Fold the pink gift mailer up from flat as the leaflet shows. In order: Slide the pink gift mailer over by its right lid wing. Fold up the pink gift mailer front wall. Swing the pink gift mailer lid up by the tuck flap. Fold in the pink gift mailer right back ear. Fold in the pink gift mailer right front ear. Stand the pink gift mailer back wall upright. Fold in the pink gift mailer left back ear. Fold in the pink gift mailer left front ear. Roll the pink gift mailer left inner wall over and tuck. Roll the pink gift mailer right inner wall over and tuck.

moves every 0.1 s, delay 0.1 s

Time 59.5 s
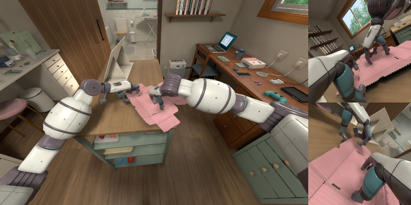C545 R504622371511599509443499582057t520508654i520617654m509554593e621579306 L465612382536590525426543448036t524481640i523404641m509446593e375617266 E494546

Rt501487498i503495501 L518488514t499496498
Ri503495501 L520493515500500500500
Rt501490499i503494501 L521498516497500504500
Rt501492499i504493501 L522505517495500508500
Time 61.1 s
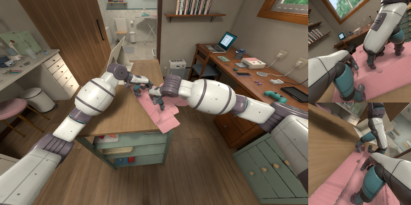C545 R504622371511599510444498583060t521503652i522613654m509554593e622579305 L483617395510599507418512444035t522480640i523404641m509446593e393606294 E494546

Ri503485501 L492504493t501500500
Rt501505501 L490504492501502499500i501504497
Ri503484501 L489504492501503498500i501503499
Rt501505501 L489503492501503498500i500504500
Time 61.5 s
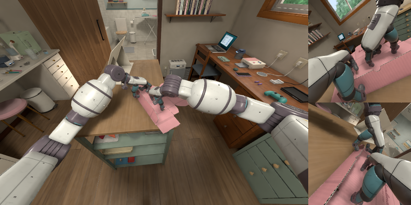C545 R504622371511599510443498582058t521504653i522612654m509554593e622579305 L480617392511599508417513446032t523481639i525409636m509446593e390607292 E494546

Rt501506501 L489503492500502498500i500505500
Ri503484500 L489503492500502499500i500505500
L489502492500503499500i501505500
Rt500507500 L489502492501503499500i501505500
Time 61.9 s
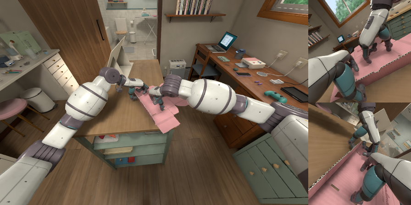C545 R504622371511599510443498582057t521504653i522609655m509554593e622579305 L475618389513599508416516448029t523480640i525415635m509446593e386608287 E494546

Ri502486501 L490502492501503499500i501505500
Ri502487501 L491502495500502499500i500505500
Rt501507500 L495501498i500505500
Rt501507500i502488501 Li501505500
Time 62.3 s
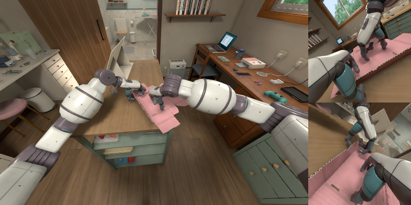C545 R504622371511599510443498582055t521505653i522608655m509554593e622579306 L471618386515598509414518452026t523480640i526421636m509446593e382609284 E494546

L500502500i501505500
Rt501508500 Li501505500
Ri502489500 Li500505500
Li500505500
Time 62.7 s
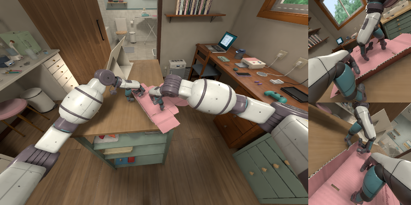C545 R504622371510599510443498582055t521505653i522608655m509554593e622579305 L471618385515598509414518452023t523480640i527427636m509446593e382609283 E494546

Li500505500
Li501505500
Ri501489500 Lt500496497i500502499m500500499
Ri501490500 Lt501488494i502507496m500500497
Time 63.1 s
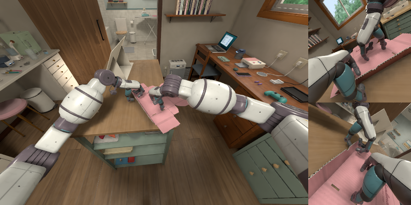C545 R504622371511599510443498582055t521505653i522609655m509554593e622579305 L471618385515598509414517452020t523479639i528433636m509446593e382609283 E494546

Rt502508500 Lt501497494i500502500m500499500
Lt501498496m500500501
Lt500498499
Rt502509501i502490501 Lt500495500
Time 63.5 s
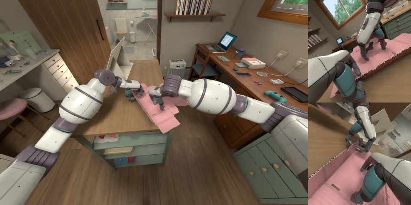C545 R504622371511599509443498582055t521506653i521609654m509554593e622579306 L471618385515598509414518452012t524474633i528435635m509445593e382609283 E494546

Lt500495500
L500501502t500495500
L500502503t500495500
Rt503508500 Lt500496499i501504498m500500499
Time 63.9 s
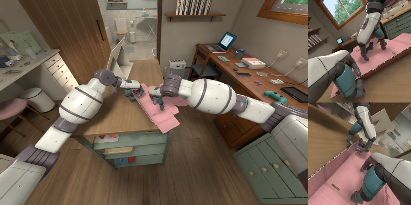C545 R504622371511599509443499582055t521506653i521609655m509554593e622579306 L471618386515598509414518452006t525467634i528435636m509446593e382609283 E494546

Ri503490500 Lt500490495i502511493m500500497
Lt502483492i504517489m500501496
Ri502491500 Lt502483492i503515489m500500496
Ri502491501 Lt502481492i502516489m500500496
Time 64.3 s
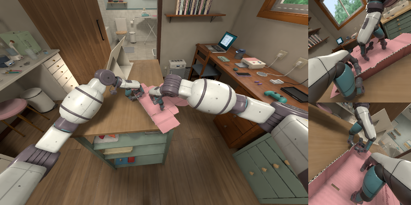C545 R504622371511599509443499582055t521506653i522609654m509554593e621579306 L471618386515598509414518452000t525461632i530441632m509446590e382609283 E494546

Lt502480492m500500496
Lm500500496
Li504516488m500500496
Li504517487m500500496
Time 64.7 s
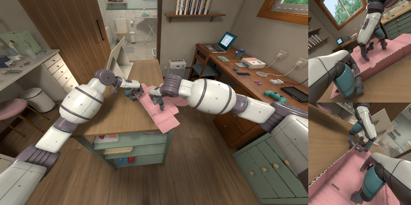C545 R504622371511599509443499582055t521506653i522610655m509554593e621579306 L471618386516598509414518452000t524459632i529441633m509446585e382609284 E494546

Rt502508501
R500505500t502506501i501493501 Lm500500496
R500497500t502505501
R500482500i501493501 L498503499500499501500
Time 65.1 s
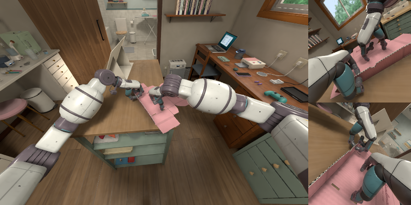C545 R504622370511599509443499582053t522508654i522609655m509554593e621579306 L471618386516598509414518452000t524459632i529441633m509446580e382609283 E494546

R500464501t501501500i501498500e498482510 L497502496500497501500m500498499
R501457499499498499500t499495499i499506499e501478509 L495502488500491500500
R504463497499496499500t499494499i499508499e505480505 L493502479499484500500
R509472494500491500500t498494499e513483497 L492501473499479500500
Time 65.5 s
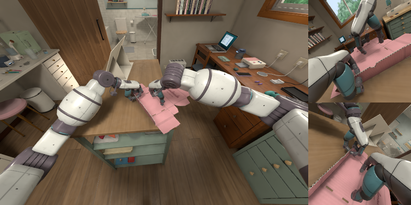C545 R505609370512599507441501581051t523509654i522607655m509554593e621573308 L470618383515598510419518445000t524459632i529441633m509444579e380610281 E494546

R514476492501487500500t499497500 L493501472500478501500
R520481490501482500500 L493501472500478501500
R523484489501479500500 L495502472500478501500
R524489489500478500500 L496502473500478500500e503517475
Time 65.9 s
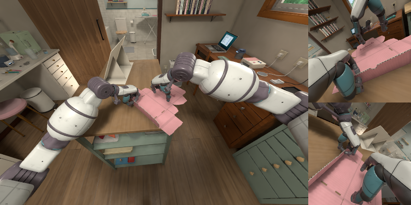C545 R511599366511599512426500568058t521504653i522611655m509554593e629566304 L467618372511598514439518423000t523459632i529441634m509444579e375614269 E494546

R523491488500479499500 L497502473500478501500e508518479
R522492489500480499500 L499502474499478501500
R521492489500480500500 L501502475499477501500
R522493490500480500500 L504502476499477501500
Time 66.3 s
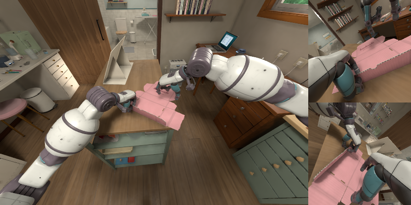C545 R519595362508598516410500543058t521504653i522611655m509554593e639561296 L465618362507598517465518408000t523459632i529441634m509444579e377621260 E494546

R522493489501480500500 L505502477499478501500
R522493489501480500500 L506502478499478501500
R522492489500479500500 L507501478499478502500
R522492490500479499500 L508501478499478502500
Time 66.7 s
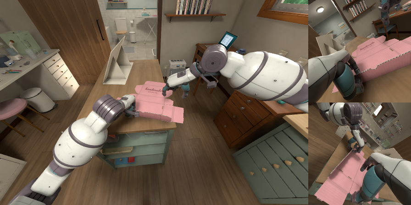C545 R528591357503598520401499517058t521504653i522611655m509554593e646558288 L467618352503598518494518402000t523459632i529441634m509444579e385629257 E494546

R522492490500480499500 L508501479499478502500
R516495493500486499500 L506501485499483501500
hold
R501500500499498500500 L501501499
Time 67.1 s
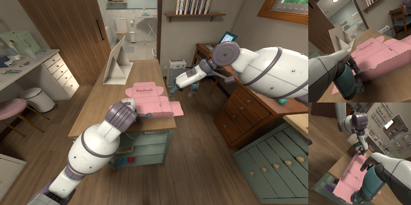C545 R535589353498598521400500493058t521504653i522611655m509554593e650555283 L469618345498598518519518403000t523459632i529441634m509444579e396635257 E494546

hold
hold
hold
hold
R494502504e496499506 Lt503483492i504517486
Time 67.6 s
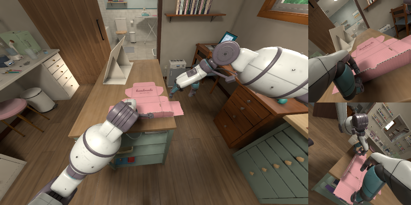C545 R535589353498598521400500492058t521504653i522611655m509554593e650556283 L469618345497598517519517403000t523459632i529441634m509444579e397635258 E494546

R487504509499500499500
R474506518497500498500
R464508525495501498500
R457510530495501497500
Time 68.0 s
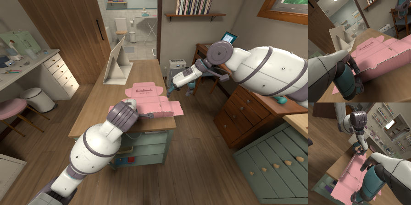C545 R530590357499598519400501492058t521504653i522611655m509554593e645557289 L469618345497598517519517403000t523459632i529441634m509444579e397635258 E494546

R454510532495501497500e454507545
R453510531495500497500
R454509532495500498500
R454510532495500498500
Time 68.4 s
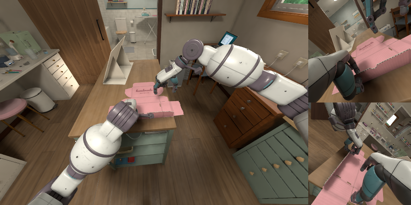C545 R513594369503599510400504493058t521504653i522611655m509554593e627561308 L469618345497598517520517403000t523459632i529441634m509444579e397635258 E494546

R455511531496501498500
R459514527496501498500e453501527
R467518523497500498500
R478526516498500498500
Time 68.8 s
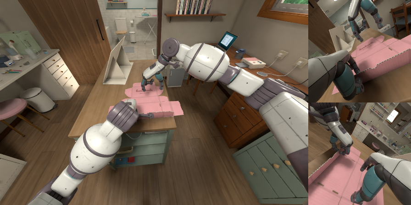C545 R495599382506600502400506493058t521504653i522611655m509554593e607563322 L469618345497598517520517403000t523459632i529441634m509444579e398635258 E494546

R487533510
R495539505
R499540502
R500532500e502513495 Li504518485
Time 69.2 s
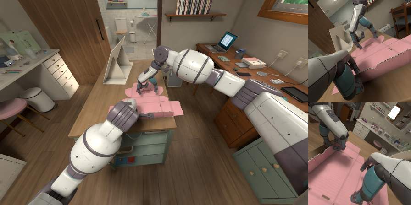C545 R489611387507600500401507493058t521504653i522611655m509554593e598567325 L469618345497598517519517403000t523459632i529441634m509444579e397635258 E494546

R501522500e502507497
R501513500
R500512499
R500509500
